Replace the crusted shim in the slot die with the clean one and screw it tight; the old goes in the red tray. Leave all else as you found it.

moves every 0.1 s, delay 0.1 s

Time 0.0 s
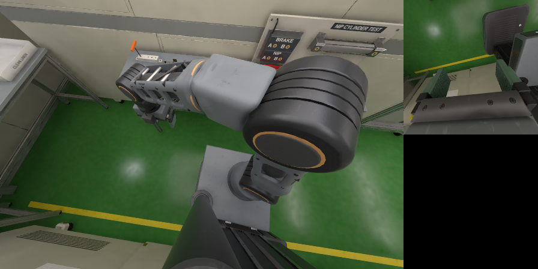C569 R460617310499600500598501479094e528535269

hold
B500500504
B502500514
B504500528
B505500541
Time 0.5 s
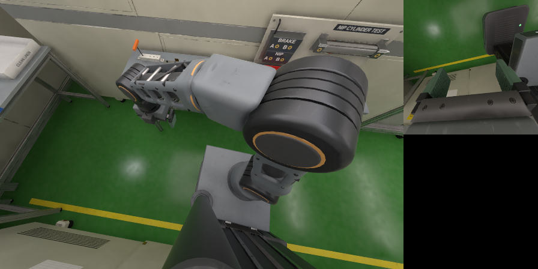C569 R460617310499600500598501479094e528535269

R499500499 B506500552
B507500561
B509501568
B509501572
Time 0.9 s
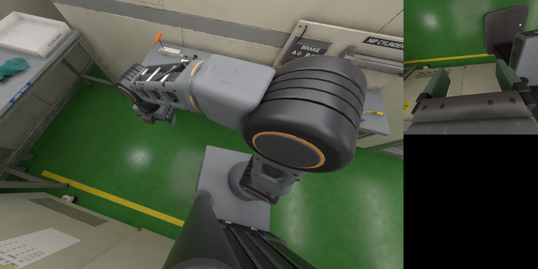C569 R460617309499600500598501479094e528535269

B509501573
B509501572
B509501570
B508501563
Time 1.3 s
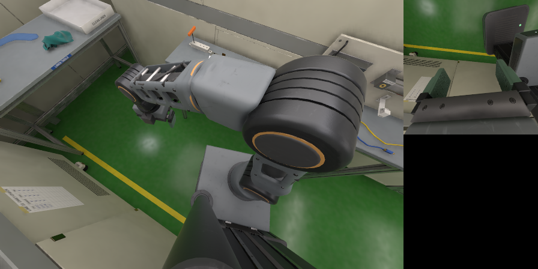C569 R460617309499600500598501479094e528535269

B507500554
B505500543
B504500531
B503500519
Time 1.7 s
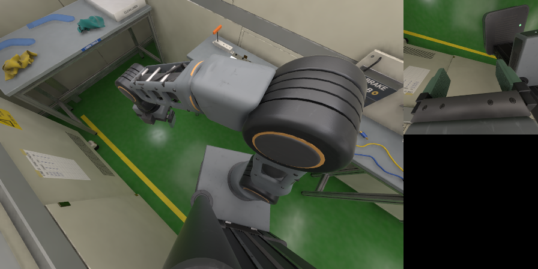C569 R460617309499600500598501479094e528535269

R501500501 B502500508
B507500504
B518500509
R501500502 B529501517
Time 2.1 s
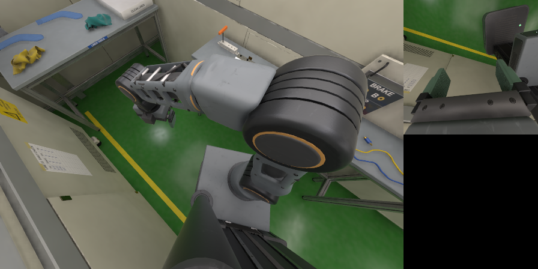C569 R460617310499600500598501479094e528535269

B539501523
B548501526
R500500501 B555502530
B560502535
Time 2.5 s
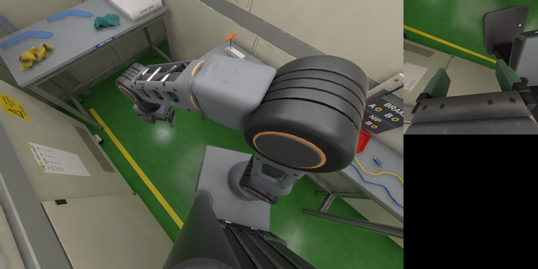C569 R460617310499600500598501479094e527535266

B563502536
B565502536
B564502536
B561502534
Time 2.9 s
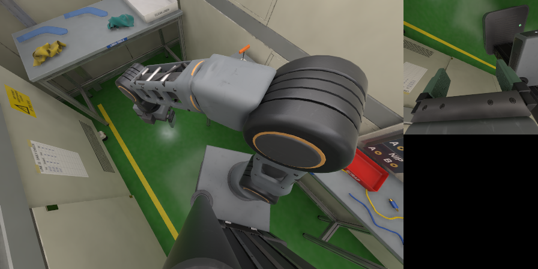C569 R460617309499600500598501479094e527535265

B555502531
B549502528
B541501522
B531501516
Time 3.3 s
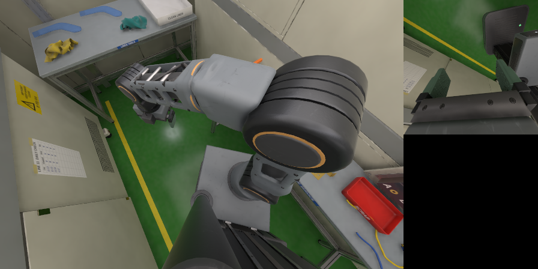C569 R460617309499600500598501479094e527535267

B520501511
B509500505
hold
hold
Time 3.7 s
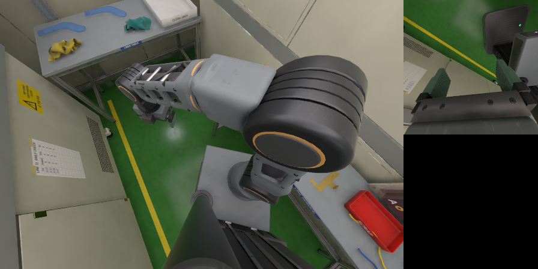C569 R460617309499600500598501479094e528535269

hold
hold
R512501510500502500460 B500500500
R526502520500505499460
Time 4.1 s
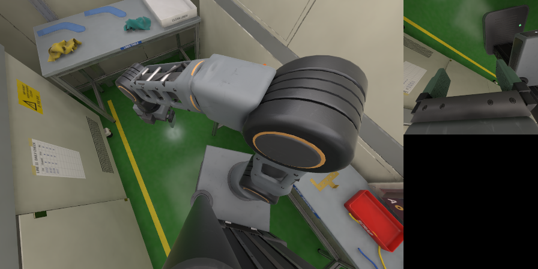C569 R460617310499600500598501478094e528535269

R538504529499507499460
R545505535500509498500
R549505538500510498460
R549504539500509498461
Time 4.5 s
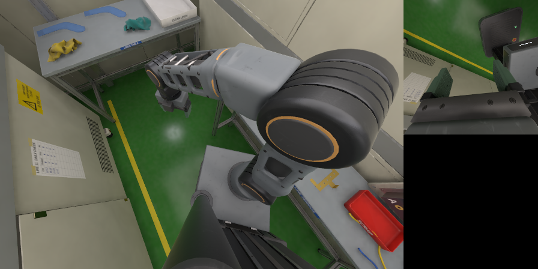C569 R478618324501600500594499467079e533534270

R549504539500509498500
R549505539500510497500
R550505540500510497500
R550505540501509498500
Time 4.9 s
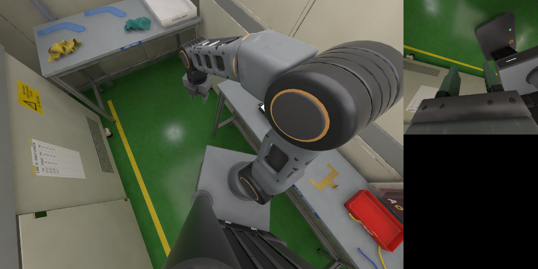C569 R499621341504600498588496453045e536534275

R550506539501509498500
R549505539501510497500
R549505540501510497500
R549505540500509498500
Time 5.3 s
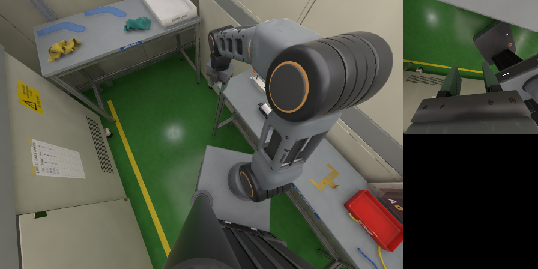C569 R521623359506600498580494441045e539537284

R550505540500509498500
R549505540501510497500
R549505539501510497500
R549505540501509498500
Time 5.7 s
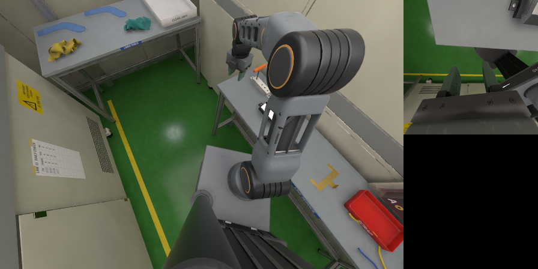C569 R543625376509600497570492429045e544543297

R550505540501509498500
R550505540501510497500
R548505539502509497500
R545506537502508498500
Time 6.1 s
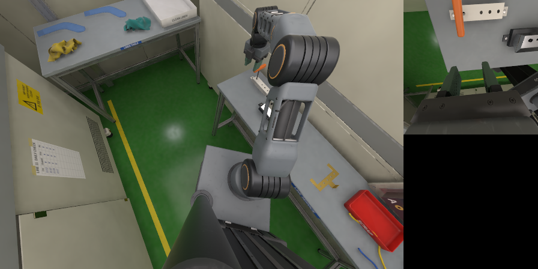C569 R565627394511599497559491420045e551554312

R536509530501507498500
R526513521501505498500
R514516511501503499500
R505517503
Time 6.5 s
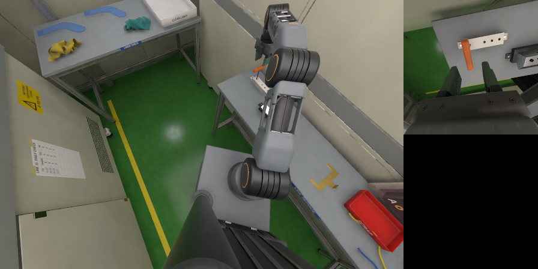C569 R579631405513599497551491415045e558569323

R501511501
hold
R500500500
hold
hold
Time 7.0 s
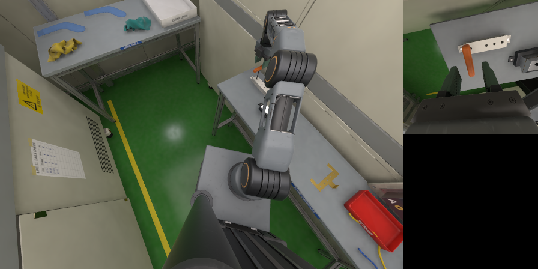C569 R579635405513599497551491414045e559571324

R501509501499500499500
R502519502498501497500
R502522502
R502519500500501499500
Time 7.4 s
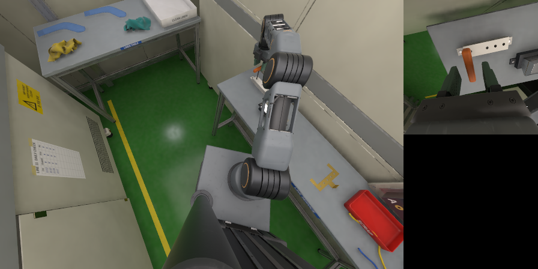C569 R580641406516599495550488414045e559574326

R503517499
R503514500
R502508500
hold
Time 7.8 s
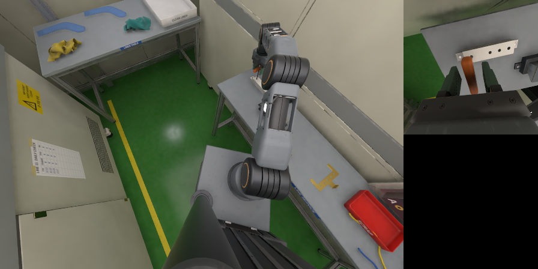C569 R581648406516599495549488414045e559577327

hold
R500500500500500500460
R500500499500500500460
R500500499500500500460
hold
R500500500500500500463
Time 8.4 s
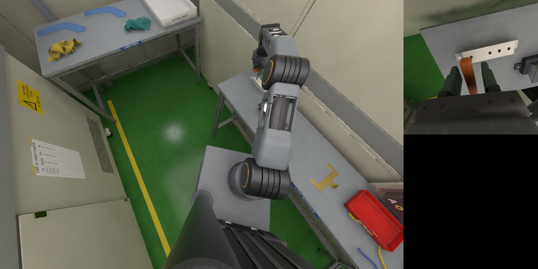C569 R581648406516599496549488414037e560577327

hold
hold
hold
hold
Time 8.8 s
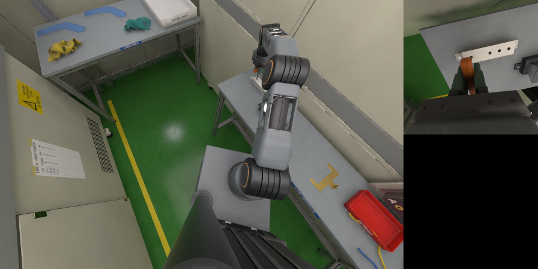C569 R581648406516599496549488414015e560577327

hold
R499494501
R498487501
R497483501
R499481498
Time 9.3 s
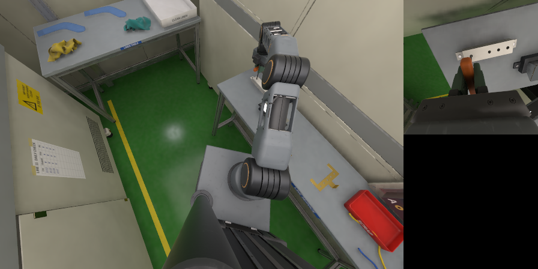C569 R581645406516599495549488414015e559576327

R504479487500497501500
R508477474499494502500
R511476464499493503500
R513477459499492503500
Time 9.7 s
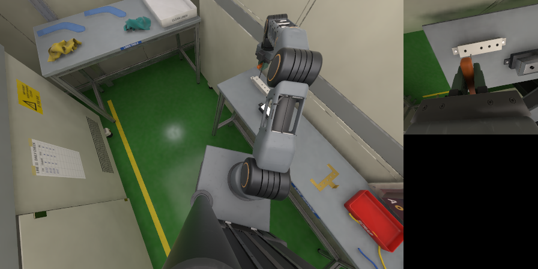C569 R582636400515599496553489416015e560566321

R514480456499491503500
R514483454499491503500
R514486454499491503500
R515488453499491504500
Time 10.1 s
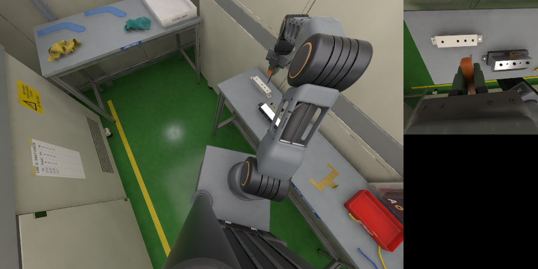C569 R588627381511599497564491424015e561550305

R515489453500491504500
R515489453500491503500
R515491453500490503500
R515494453499490503500
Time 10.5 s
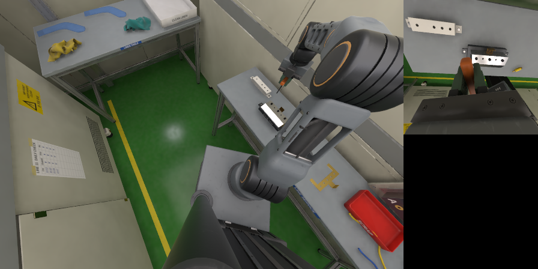C569 R595622360506600499575494434015e561540289

R515497453500491503500
R515501454500491503500
R512506462500492503500
R509511472500494502500
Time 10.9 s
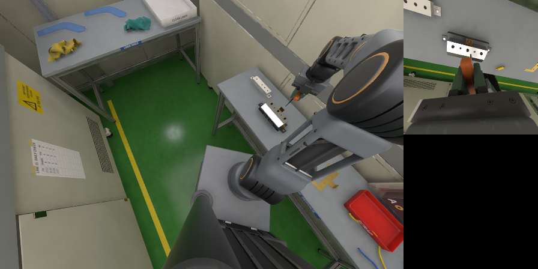C569 R602621340502600500584498445015e559534275

R505514484
R502514495499499500500
R501510500
R500504500500500500500
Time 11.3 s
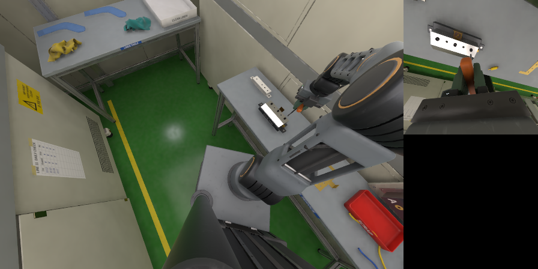C569 R604626332500600500587500450015e560534273

hold
R500499500
hold
hold
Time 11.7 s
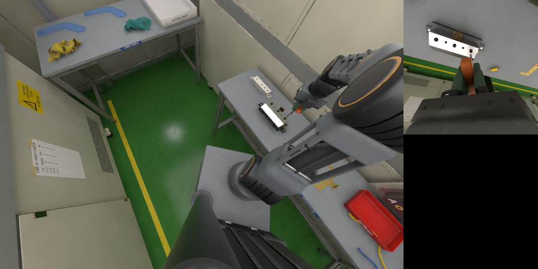C569 R604627332500600500587500450015e560534274

hold
R501505500
R501509501
R501509501
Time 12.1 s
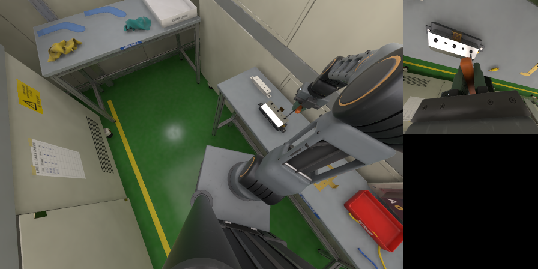C569 R605629332500600500587500450015e561534274

R500507500
R500506499
R500504500500499500500
R500502500500492500500
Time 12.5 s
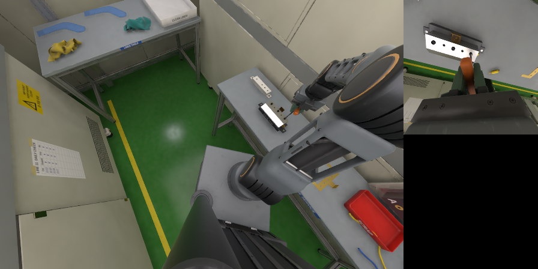C569 R605632332500600500587500450015e562535276

R500501500500486500500
R500500500500490500500
hold
hold
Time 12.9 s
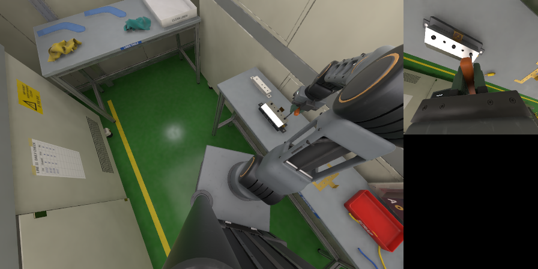C569 R605632332500600500593500463015e562535276

R500501500500477500500
R500501500500454500500
R500502500500447500500
R500502500500447500500
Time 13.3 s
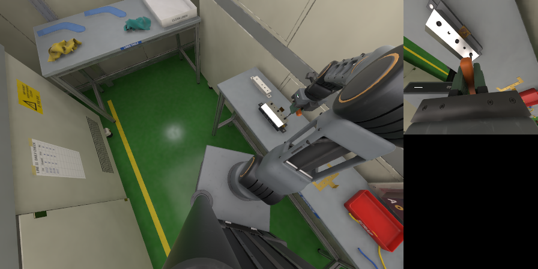C569 R604632332500600500600500507015e562535276

R500501500500447500500
R500501500500446500500
R500501500500446500500
R501500500500451500500
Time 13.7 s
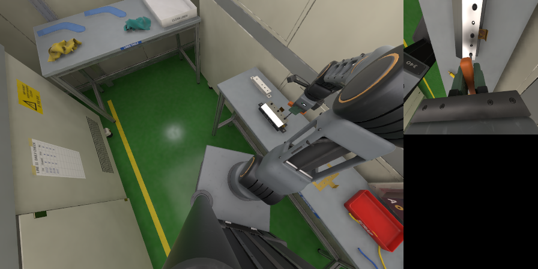C569 R604632332500600500563500578015e562535276

R501497500500472500500
R501494500500497500500
R501494500501519499500
R500497501500534499500
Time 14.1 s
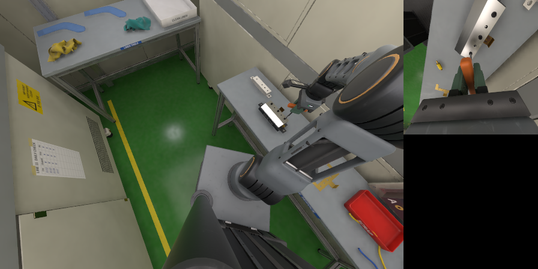C569 R604631332500600500539500592015e562535275

R497499506500539500500
R494500512500539500500
R490500518500539500500
R488500521500539500500
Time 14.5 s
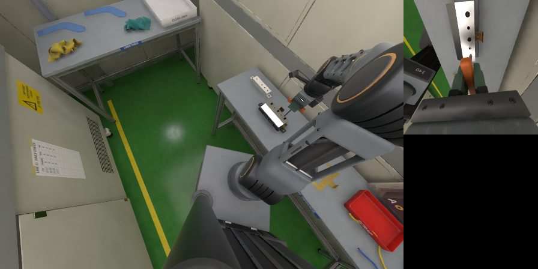C569 R602630335500600500584500555015e561535276

R490500518500540500500
R493500514500540500500
R496501507500540500500
R499502502500538499500
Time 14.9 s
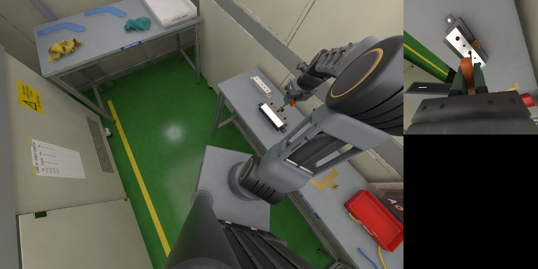C569 R598630343500600500600500497015e562536280

R500503500500534499500
R500503500500528500500
R500503500500516500500
R500504500
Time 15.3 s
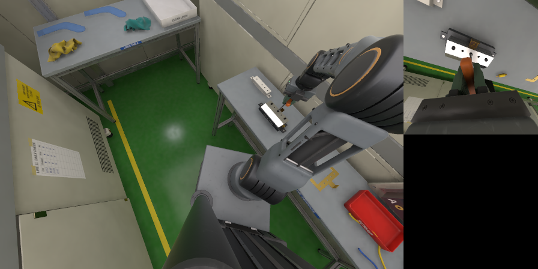C569 R598632343500600499588500452015e562537281

R500503500
hold
hold
R500501500500475501500
R500501500500450501500
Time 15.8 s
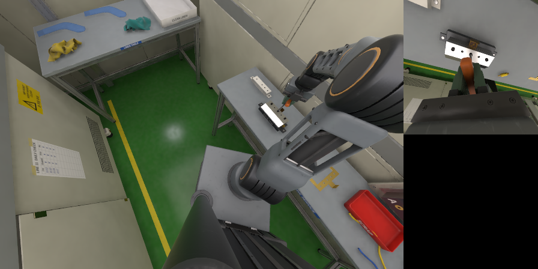C569 R598632343500600500587500451015e562537281

R500501500500442500500
R500501500501441500500
R500501500500441500500
R500501500500441500500
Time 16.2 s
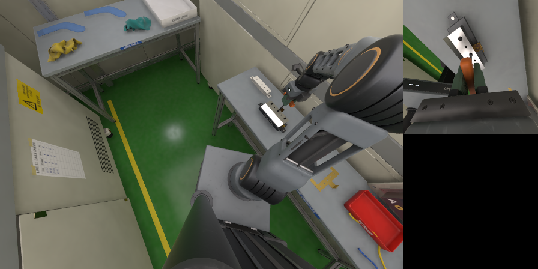C569 R598632343500600500596500528015e562537281

R501501500500441500500
R501500500500445500500
R501497500500468500500
R501494500500496499500
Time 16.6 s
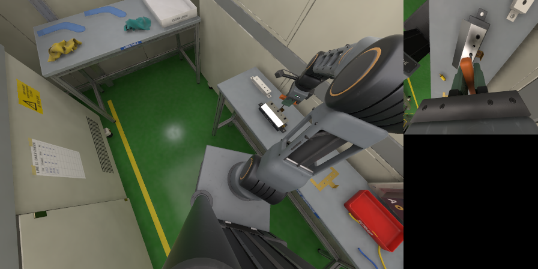C569 R598632343499600500541501591015e562537281

R501494500501522499500
R499497502500540499500
R494499511500548500500
R489500520500549500500
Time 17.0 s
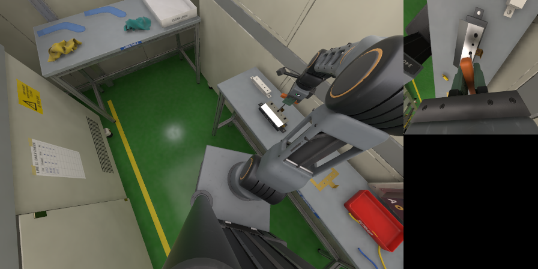C569 R598630343500600500563500578015e561536281

R487501524500550500500
R487501523500550500500
R492501514500550500500
R498501504500548499500
